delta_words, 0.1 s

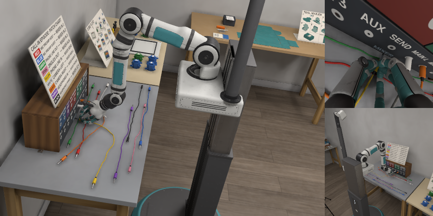R -272 1145 1561, -70 71 14, 40 22 89, 7, tips 0 -11 145, 9 -3 144, 4 7 144, -6 14 146, -11 -8 146. Camera 1169, 7 55 83, 99 -13 0

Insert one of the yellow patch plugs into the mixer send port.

R right 2 down 2 near 1 close 7t500509495i487505491m494490492r508483489l516510489
